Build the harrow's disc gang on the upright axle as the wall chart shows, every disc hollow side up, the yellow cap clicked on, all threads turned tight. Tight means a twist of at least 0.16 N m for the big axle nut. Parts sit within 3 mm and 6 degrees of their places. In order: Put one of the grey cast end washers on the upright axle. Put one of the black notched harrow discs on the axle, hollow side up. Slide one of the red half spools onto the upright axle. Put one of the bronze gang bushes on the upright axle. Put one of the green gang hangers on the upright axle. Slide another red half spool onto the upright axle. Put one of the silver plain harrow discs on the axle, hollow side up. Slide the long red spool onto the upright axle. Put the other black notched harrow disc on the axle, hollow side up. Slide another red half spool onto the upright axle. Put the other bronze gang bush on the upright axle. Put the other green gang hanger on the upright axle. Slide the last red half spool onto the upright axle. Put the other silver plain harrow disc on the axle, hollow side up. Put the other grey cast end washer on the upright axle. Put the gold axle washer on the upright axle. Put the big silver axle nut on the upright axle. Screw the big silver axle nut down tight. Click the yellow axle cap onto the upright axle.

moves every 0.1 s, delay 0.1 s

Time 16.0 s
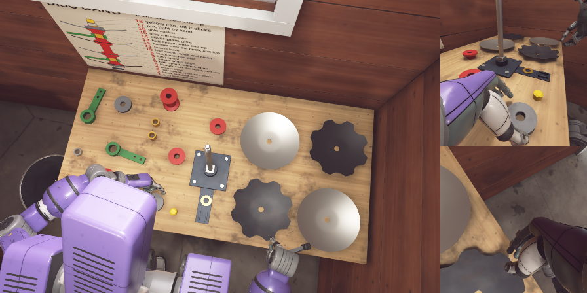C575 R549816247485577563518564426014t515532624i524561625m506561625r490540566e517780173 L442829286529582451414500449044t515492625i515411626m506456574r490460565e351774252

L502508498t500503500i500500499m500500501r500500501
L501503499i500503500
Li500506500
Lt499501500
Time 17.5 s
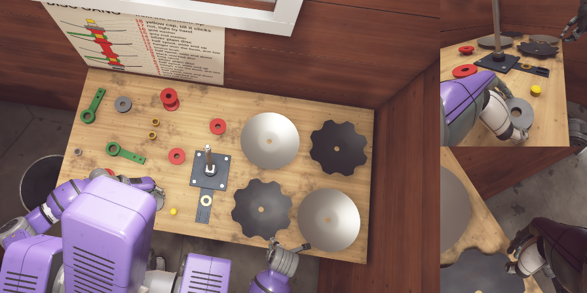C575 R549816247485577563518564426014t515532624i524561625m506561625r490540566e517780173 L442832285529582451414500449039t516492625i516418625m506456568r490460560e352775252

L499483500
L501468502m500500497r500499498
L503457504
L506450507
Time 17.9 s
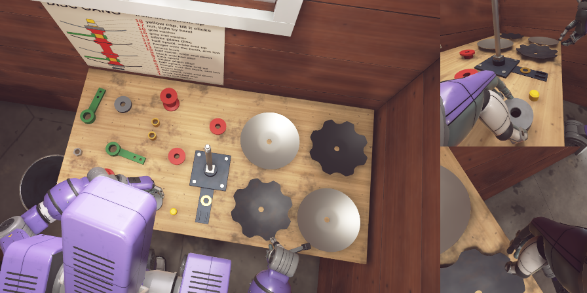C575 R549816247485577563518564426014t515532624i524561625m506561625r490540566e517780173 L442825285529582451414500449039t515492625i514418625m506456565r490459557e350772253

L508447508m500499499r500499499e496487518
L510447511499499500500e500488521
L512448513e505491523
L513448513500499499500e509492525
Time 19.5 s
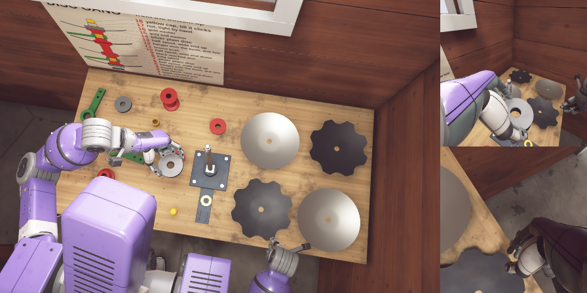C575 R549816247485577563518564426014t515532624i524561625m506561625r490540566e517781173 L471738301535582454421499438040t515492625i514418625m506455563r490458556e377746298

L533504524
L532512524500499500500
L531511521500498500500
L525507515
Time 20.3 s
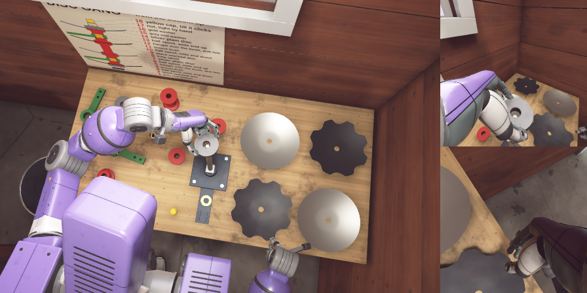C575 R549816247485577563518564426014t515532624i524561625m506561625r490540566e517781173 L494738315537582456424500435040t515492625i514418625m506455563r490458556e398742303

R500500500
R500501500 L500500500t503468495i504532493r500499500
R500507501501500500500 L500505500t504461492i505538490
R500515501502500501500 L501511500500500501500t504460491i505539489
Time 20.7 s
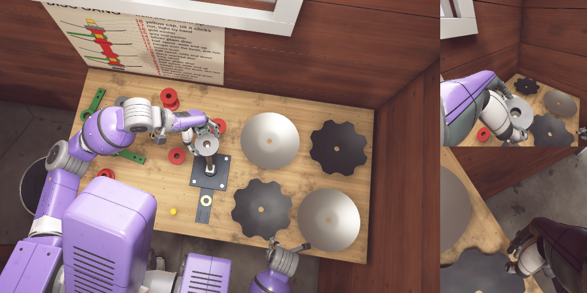C575 R549817248485576563518565426014t515532624i524561625m506561625r490540566e516781173 L494739315538582456424500435040t515492625i515419625m506455563r490457556e397742303

R500524502504501501500 L501514500
R500528503505501501500 L501516500
R498523507506500501500 L500519500
R497515512507500501500 L499523500
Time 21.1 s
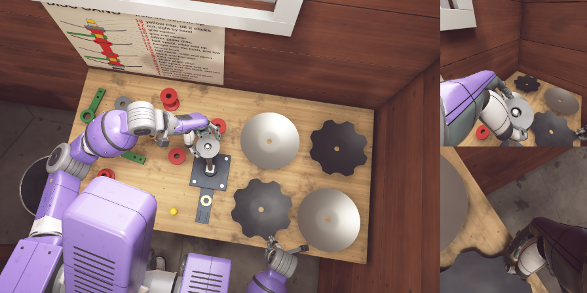C575 R549826249484572567516569430014t515532624i524561625m506561625r490540566e512782173 L494745315537582456424499434039t515491625i516419625m506455563r490457556e397745302

R496508515507500501500 L500532500
R496503517506500501500t500498500i500502500m501503500 L500539500
R496500516507500502500t500496500i500504500m501507501e498502504 L500545500
R496499514509500503500m501509501e500498497 L500550500
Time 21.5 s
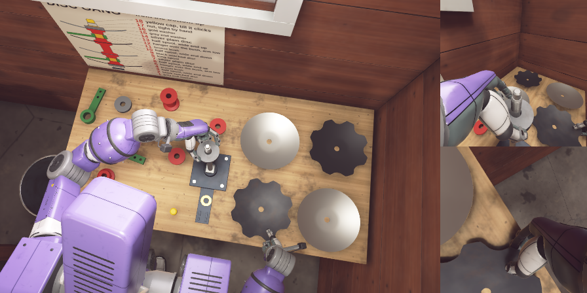C575 R548829255483565574515576437014t515532624i524562625m506559624r490540566e509784175 L494761315537582456424499435039t515491625i516418625m506455563r490457556e395753298

R497497510513500503500m500509502e501493488 L500550500
R497495508516500504500m500508502e500490483 L500551500
R498495506515500504500m500507502e498491485 L500549500t506460491
R499496504511500503500t500503500m500504501e498493489 L500551500
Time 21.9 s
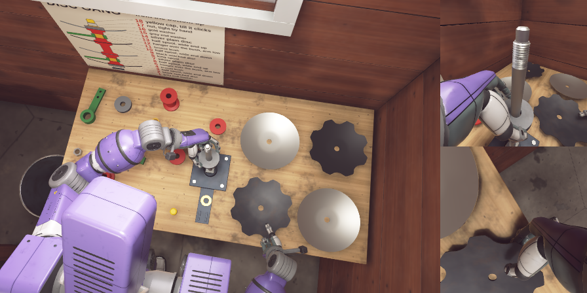C575 R547826260479547586510588454024t515529624i524567626m506567625r490540566e510780169 L494786315537582456424499435039t515491625i516419625m506455563r490457556e392765290

R500497502506500501500t500505500i500499500m500501500e499496494 L500550500
R500498501503500500500m500499500 L500550500
Rt500505500 L500546500e503512489
Rt500504500 L500542499e504510490
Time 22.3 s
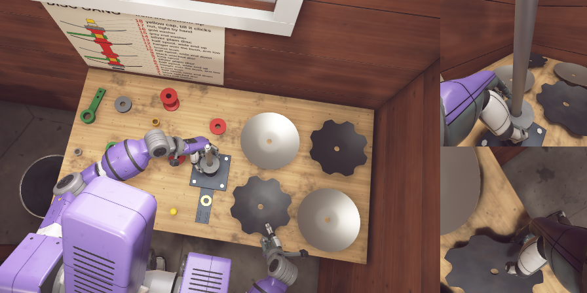C575 R546825260479542588509591459021t515533624i524568626m507569626r490540566e509779168 L494808316537582456424499435039t517491625i516419625m506455563r490457556e393772284

Rt500504500 L500532500e504508492
Rt500504500 L501523500e504506494
Rt500504500 L500515499e503504496
Rt500504500 L500511499t503467494i503532493e502502497
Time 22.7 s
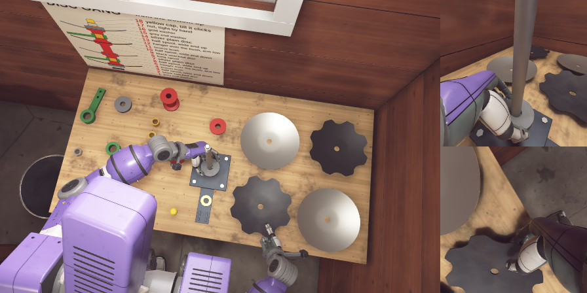C575 R546825260479542588509591459016t515538624i524568626m507569626r490540566e509779168 L494819315537582456424499435039t517491625i516419625m506455563r490457556e395775282

Rt500504500 L501506500t501487499i501513499
Rt500504500 L501502500t500501500i500499500
Rt501506497i499493498m500495498r500500499 Lt500501500
Rt502517492i498487497m499489496r500500497 Lt500501500i500498500
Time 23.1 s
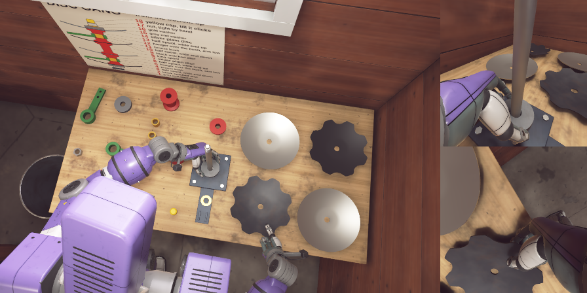C575 R546825260479542588510591459012t515542624i524568626m507569626r490540566e509779168 L494821315537582456424499435042t516494625i515417625m506455563r490457556e395775281

Rt504527484i497481494m499483493 L500501500t501501500i500498500
Rt504526484i498482494m499484493r500500497 Lt501504500i500495500m500500501r500501501
R500499500r500500497 Lt500508500i500490500m500501505r500502505
Rt503523486 Lt499508500i500489500m500502507r500501505
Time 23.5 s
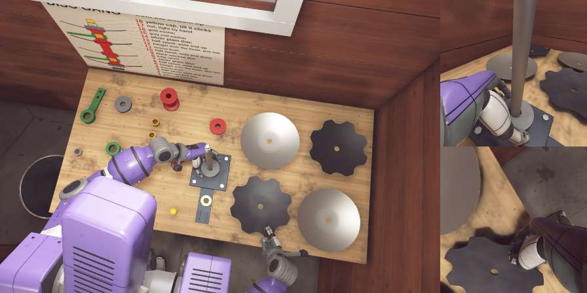C575 R546825260479542588509591459000t516551620i524563625m506563624r490540562e509779168 L495821315537582456424499435050t517498625i515412625m506456564r490458557e395775281

Rr500500497 Lt499505500m500501508r500501505
R500499500501500500500t503523486r500501497 L499498501t499501500i500497500m500500506r500501505
R500497500506500501500 L495493505m500499504r500501504
R500494499511500503500r500501497e497493490 L491487510t500498500i500503500m500500503r500501504
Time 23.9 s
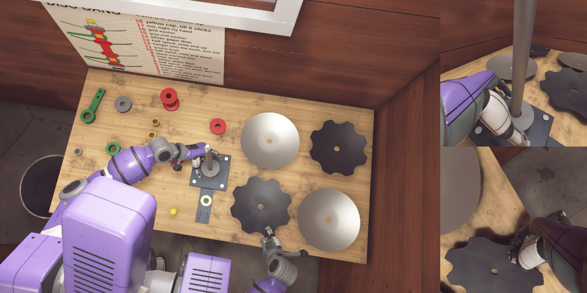C575 R546825261479541589509591460000t516551620i524563625m506563624r490541559e509779168 L494820316537582456424499435058t515503625i515404625m506457572r490459563e395775281

R499492499515500504500e499489485 L486481517t500492500i500509500
R500490499517500504500e500487484 L480478521t500489500i500511500
R500489499519500504500r500501499e499488486 L470479522500501500500t500490500i500504500
R501487499520500504500e500489488 L461484518500502500500t500497500i500504500
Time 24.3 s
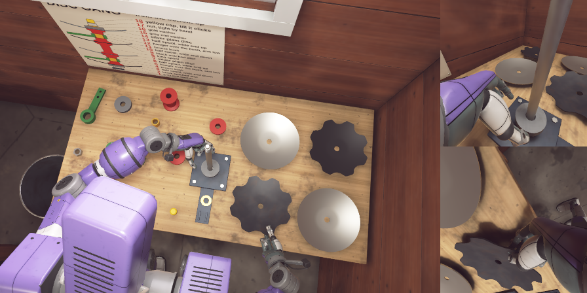C575 R546821261477519595504598481000t516548622i524563625m506564624r490542557e508775163 L487812323537582457424499435044t515494625i515413626m506457575r490460566e391771285

R501480501519498504500t504526484r500501499e499495494 L456493503500504500500t500501500i499500500
R501472504517496504500e500499499 L454500488500506500500t500493500i500510500m500500498r500500499
R501460508513492504500e511497500 L454504480500506499500t500499500i500501500m500499500
R501448511509488503500 L453505478499506500500t500493500i501508500m500500499
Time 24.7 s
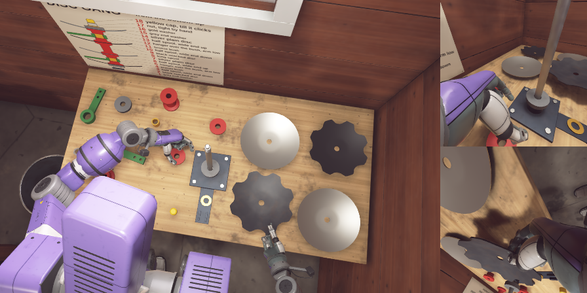C575 R547811262472496596498600504001t516548621i525563625m506565624r490543556e509772160 L467810323534582455420500439037t515490625i515418626m506457574r490460566e378769283

R501445513505486502500 L454504478499507500500t500502500i500496500m500500501
R501446513504486501500 L454505478500507500500r500500501
R501445514504486501500 L454505479500507500500
R501444514504486502500 L453505478499507500500
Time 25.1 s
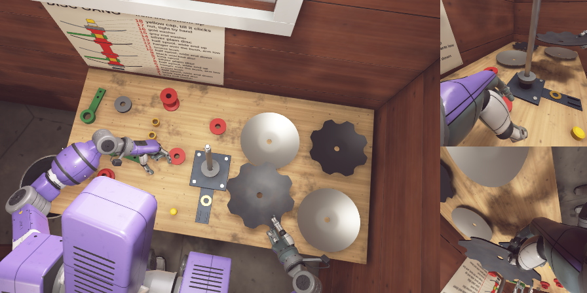C575 R546787267454491588496600508001t516548621i525563625m506565623r490543556e523767160 L447812313530583452415500447038t515490625i515416626m506457574r490460566e361767274

R501445514504486502500 L454504478499506500500
R501445514503486502500 L454504478499506500500
R501445514503486502500e535492527 L454505479499507500500
R501444514504486503500e534491531 L454505479499507500500
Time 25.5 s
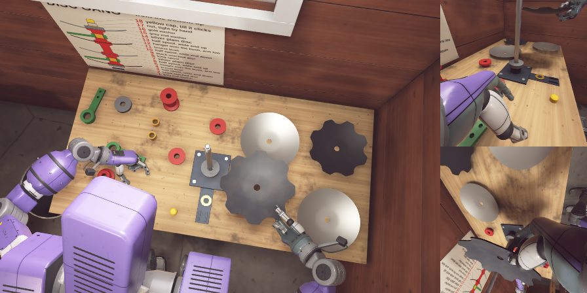C575 R546761273434490574493599507001t516548621i525563625m506565623r490543556e545759170 L424814302524582449410500457039t515491625i515415626m506457574r490460566e344761262

R501446514504486503500e533484530 L461504482500505500500
R500445515503486503500 L466503484500505500500
R496449517503486503500 L476502489499504500500
R491456521503487503500t503527484m499486495 L484502493499502500500
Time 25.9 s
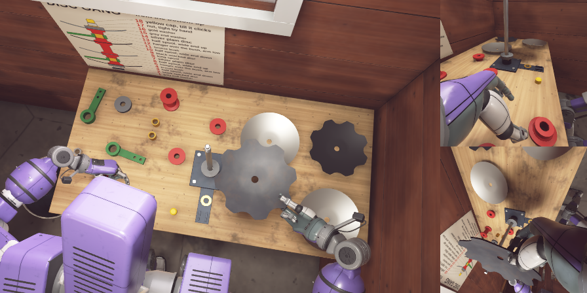C575 R546740278421488561490599507001t516548621i525563625m506565623r490543556e557751181 L410815296521582448407500463039t515491625i515415626m506457574r490460566e338755257

R483468526503488503500 L492501496
R476481528502489503500
R472492529502492503500
R471500528502494502500
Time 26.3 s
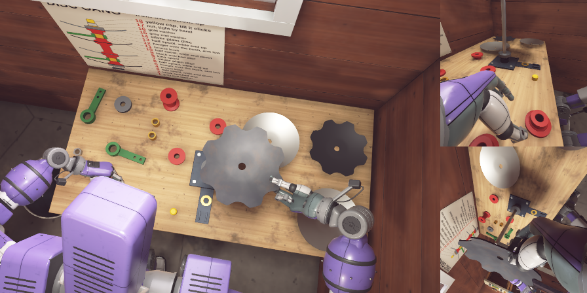C575 R535729291411486544487599506001t516548621i525563625m506565624r490543556e569734197 L407815295521582447407500464039t515491625i515415626m506457574r490460566e336754255

R470504527502495502500
R471504526501495503500i496483493
R472504525501495503500
R474504523501496502500e503459527
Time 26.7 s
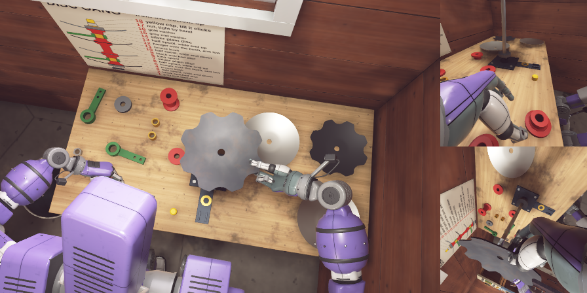C575 R524730301408486537486599505001t516548621i523563625m506565624r490543556e572722204 L407815294521582447407500464039t515491625i515415626m506457574r490460566e336754255

R480504518501497502500
R486503513501498502500
R493501506
hold
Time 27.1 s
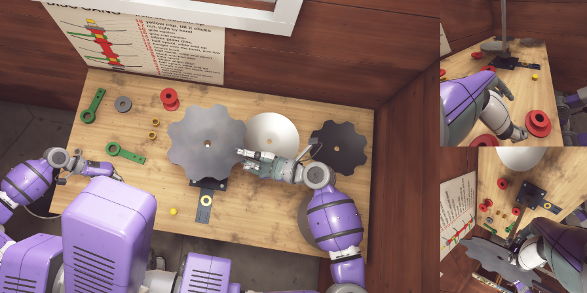C575 R516732308406486532487599504001t516548621i522564624m505565624r490543556e572706215 L407815295521582447407500464039t515491625i515415626m506457574r490460566e336754255

hold
R500498499501500503500
hold
R499498500501500504500
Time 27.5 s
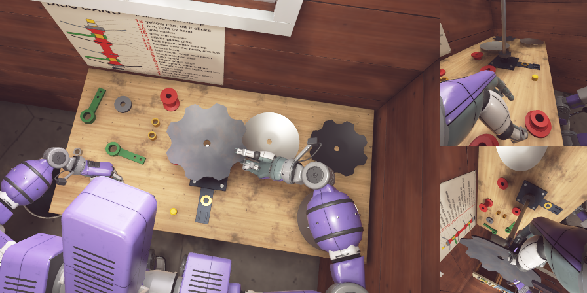C575 R516732308407486533486599504001t516548621i522564624m505565624r490543556e572706216 L407815295521582447407500464039t515491625i515415626m506457574r490460566e336754255

hold
hold
hold
hold
R500498498
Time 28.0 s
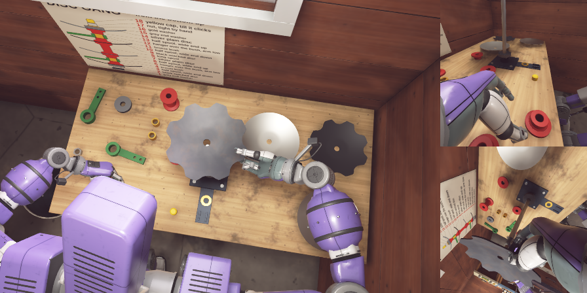C575 R516732308407484533485599505001t516548621i522564624m505565624r490543556e572706216 L407815295521582447407500464039t515491625i515415626m506457574r490460566e336754255

hold
R499498498
hold
hold
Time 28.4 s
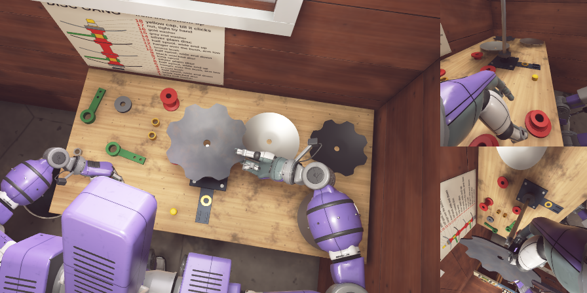C575 R516732307407484533485599505001t516548621i522564624m505565624r490543556e572707215 L407815294521582447407500464039t515491625i515415626m506457574r490460566e336754255

R500499499
R501503499
R501508499
R500510499
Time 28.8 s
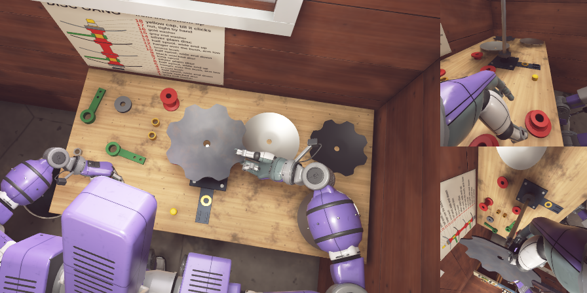C575 R516734307407484533485599505001t516548621i522564624m505565624r490543556e572707215 L407815294521582447407500464039t515491625i515415626m506457574r490460566e336754255

R499510499
R499510499
R500510499
R500509500
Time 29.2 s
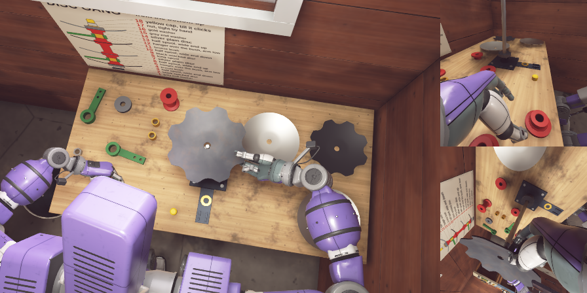C575 R516738307407484533485599505001t516548621i522564624m505565624r490543556e572708216 L407815294521582447407500464039t515491625i515415626m506457574r490460566e336754255

R499508500
R499507499t503527484m500486496
R500506499
R500503499
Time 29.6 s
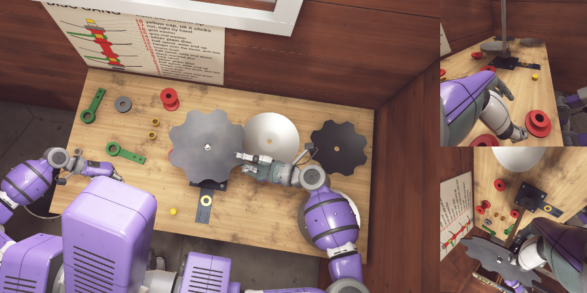C575 R516743307407484532485599505001t516548621i522564624m505565624r490543556e572708217 L407815295521582447407500464039t515491625i515415626m506457574r490460566e336754255

hold
hold
R497501495501504503500
R496504490501509502500
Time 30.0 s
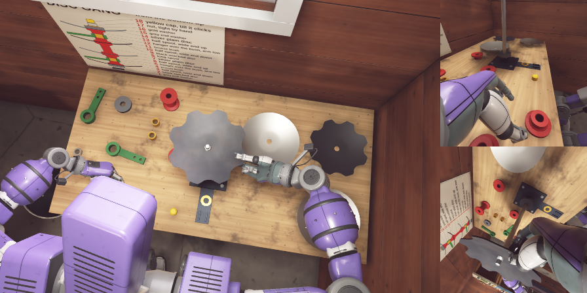C575 R516744307407484533485599505001t515548621i522564624m505565624r490543556e573710215 L407815295521582447407500464039t515491625i515415626m506457574r490460566e336754255

R494506486501514502500
R491506485501517503500
R492505488501514503500
R494503491501510502500
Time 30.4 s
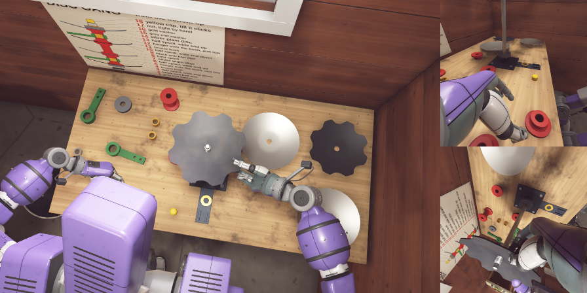C575 R514747303415484550486599508001t515548621i522564624m505565624r490543556e572724203 L407815294521582447407500464039t515491625i515415626m506457574r490460566e336754255

R496501495501505502500
hold
hold
R500498500502500502500
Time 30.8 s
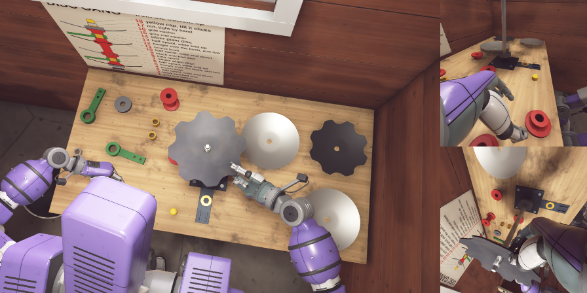C575 R513748301420484558487599509001t515548621i522564624m505565624r490543556e570730197 L407815294521582447407500464039t515491625i515415626m506457574r490460566e336754255

Re497512499
Re495521499
Re493527500
R499498499e491531501
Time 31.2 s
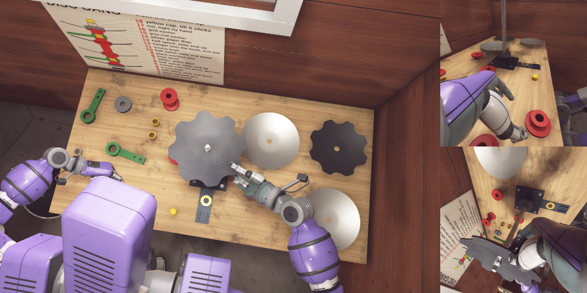C575 R513748301420484558487599509001t515548621i522564624m505565624r490543556e569736197 L407815294521582447407500464039t515491625i515415626m506457574r490460566e336754255

Re489534502
Re486537504
Re484538506
Re485534508
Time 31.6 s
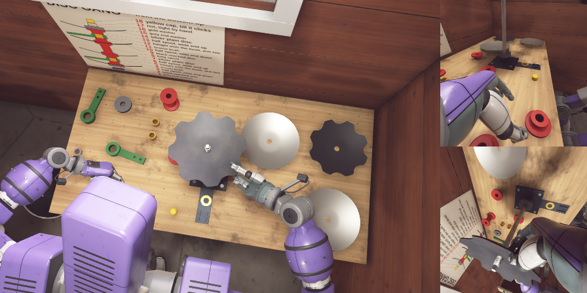C575 R513748301420484558487599509001t515548621i522564624m505565624r490543556e566746198 L407815295521582447407500464039t515491625i515415626m506457574r490460566e336754255

Re490521506
R499498500e493513503
Re495510503
hold
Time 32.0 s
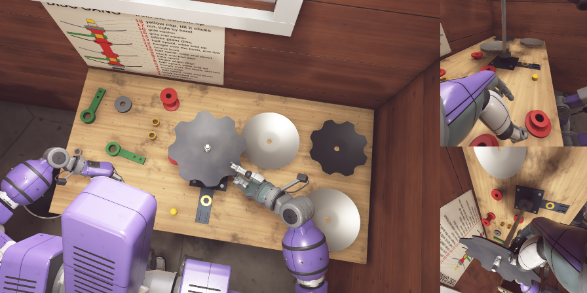C575 R513748301420484558487599509001t515548621i522564624m505565624r490543556e562754200 L407815294521582447407500464039t515491625i515415626m506457574r490460566e336754255

Rt503527483i499483494
R499502500e497504499 L501502497
R499510500e494508499 L503506490
R500519500e491513496 L507510481t500496500i500504500
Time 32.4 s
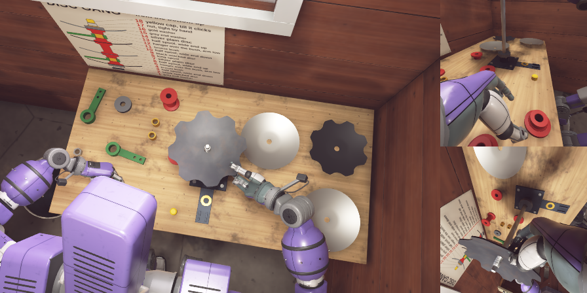C575 R513749301420484558487599509001t515548621i524563624m506565624r490543556e562754200 L408816294521582447407500464039t515491625i515415626m506457574r490460566e336754255

R500528500e488516494 L510514475
R499537500e486519493 L510517474i500504500
R499544499e483521493 L508519478500501500500t500501500i500501500
R499547499e482521494 L506519484t500492499i501509499m500500499r500500499
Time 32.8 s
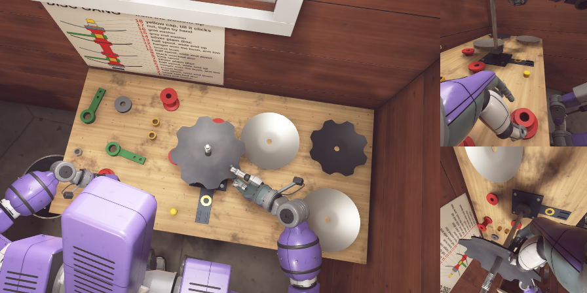C575 R513766301420484558487599509001t515548621i524563625m506565624r490543556e556762197 L412824282520582446407500464034t515487625i515419626m506457574r490460566e335756251

R499547500e482520496 L503517492t500500499i500502500m500499500
R499548500e482520497 L501513495t500495500i500505500
R500547500e482519499 L501506498t499496500i499504500
R500548500e482519501 Lt500496500r500500501
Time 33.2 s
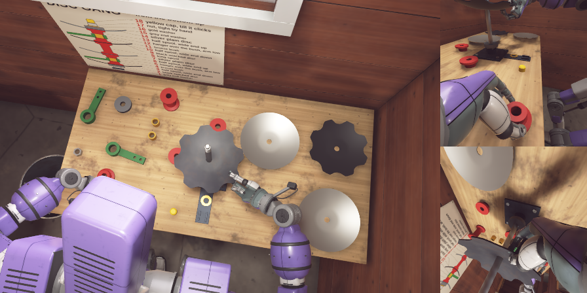C575 R513785301420484558486599509001t515548621i524563624m506565624r490543556e551768195 L413829280520582446406500465029t515484624i515424626m506456574r490460566e337758250

R499548500e481519503 Lt500496500i500505500m500501500
R499543500501500501500e484515504 Lt500493499i501507499
R499535500499500498500e489510505 Lt502479495i503521494m500500497r500500497
R499525500497501495500e497504504 Lt503466489i505533488m500500497
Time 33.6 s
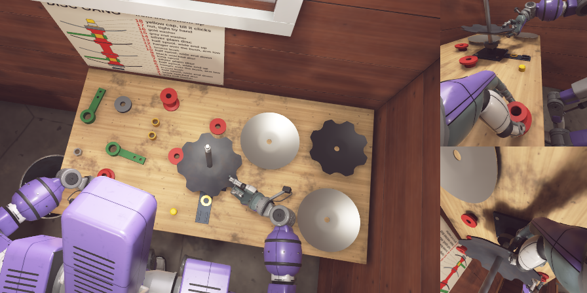C575 R513806301420485557487599509001t515548621i524564625m506565624r490543556e544775197 L413829280520582447406500465023t515481624i515428625m506457574r490460566e337758250

R499517500494501492500e504497504 Lm500500497
R499509500493500491500e508494504 Lm500500497r500500497
R500504500495500492500e508494504 Li498532487m500500497r500500497
R500505499495500493500t501515492i498491497m500492497e505497502 Lt506469490i496533487m500500497
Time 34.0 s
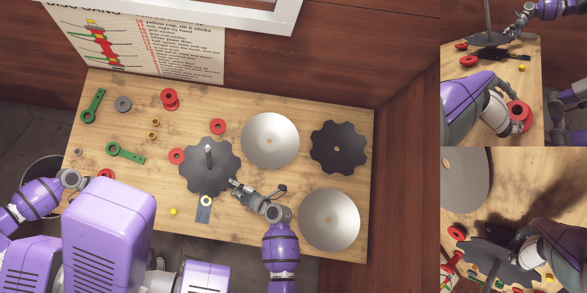C575 R513814301419501558501600499000t515549621i524563624m506564625r490543556e546774199 L413829280520582446407499465019t514478624i524430626m506456570r490460562e337758250

Rt500501500i500499500m500500499e502499502 Lt507470491i499532488m500500497r500500497
R500501499t500498500i500501500m500503500 Lt506474493i505525492m500500497
Rt500498500i501502500m500503500 Lt504481495i503519495m500500497r500499497
Rt500497500i500502500m500503500 Lt502486497i501513497m500500497
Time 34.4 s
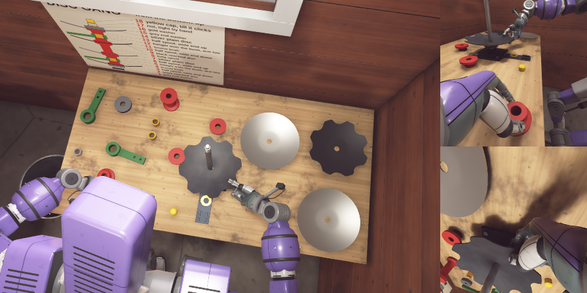C575 R513815301419507558506600496003t515547621i524565625m506566624r490543556e547773199 L413829280520582447406500465021t516479624i516429625m506456566r490460559e337758250

Rt500497500i500503500m500503500 Lt502489498i500511498r500499498
Rt500488502i500505500m500504500r500499503 Lt502490498i501510498m500499498r500499498
Rt500485503m500502501r500499505 Lt502488498i501511498
Rt500485503i500502501m501500501r500499505 Lt502485497i502514497m500499499r500499499
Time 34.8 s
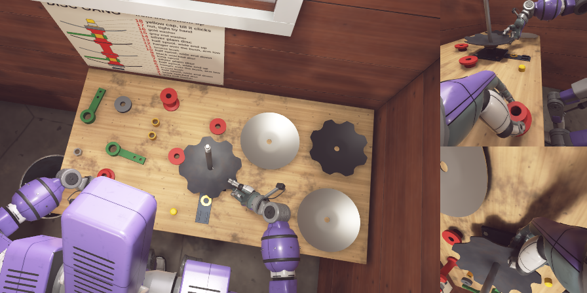C575 R513815301419507558506600496017t515537623i524570625m506570625r490542558e547773199 L413829280520582447406500465022t516480624i515429625m506456563r490458556e337758250

Ri500499501m501498501r500499506 Lt502483497i502517496r500499500
Rt500495500i500497500m500497500r500499505 Lt502482496
R500501501t500497500i500497500m500498500r500499504 Li502518496
Li502517496
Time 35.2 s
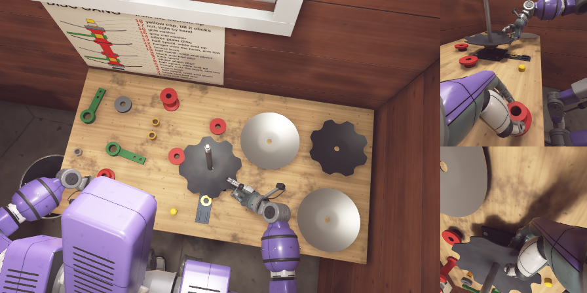C575 R513815301419507558506600496025t515528624i524568625m506568625r490541564e547773199 L413829280520582447406500465022t516480624i515429625m506455563r490457556e337758250

Rr500500501
Rr500500501 Lt502484497i502515497
Lt502485497i502514497
R501500500 L499499500t502484497i502516496
R507499496 L500492500t503476494i504523493
R514498490t500497500i500502500m500502500 L500482500t503475494i504524493e493487503
R521495484t500492500i500508500m500508500 L502469500500499500500t503474493i504525492e489479504
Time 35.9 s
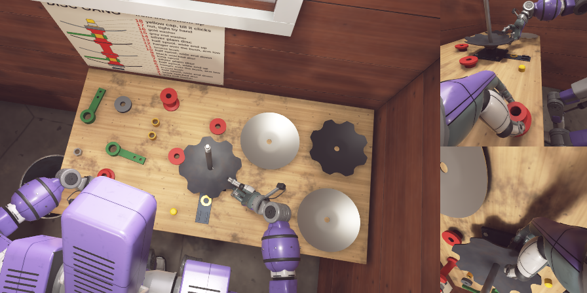C575 R514815301419507558506600496025t515527624i524567626m506567625r490540566e547773199 L413828280520582447406500465022t515479624i514429625m506455563r490457556e336758250

R526491481t500487500i500513500m500513500 L504458501500498500500
R526481486502498496500t500483500i500516500m500517500 L509450502500496500500
R520471496504496492500t500482500i500517500m500518500 L514449502499494499500
R512469508506494488500t500481500i500518500m500518500 L518447503499492499500
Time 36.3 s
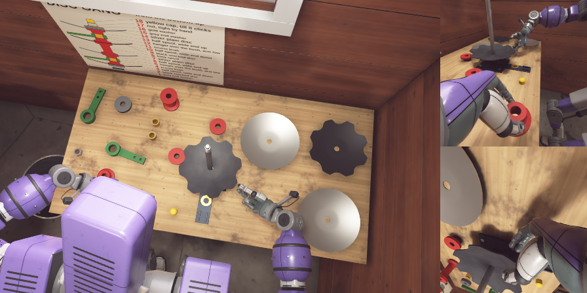C575 R525808294418509557510599498055t515512624i524582626m506582626r490540566e553764193 L416808280522582448408500460021t515479624i514429625m506455563r490457556e330745251

R503475517507492487500t501484500i500518499m500518499 L520450504499491500500
R499477522508491486500t501484498m500516499 L522451506500491500500
R497478523508491485500m500510500 L524451508500490499500
R497479523508491486500t500494499i500505499 L525454510499490499500
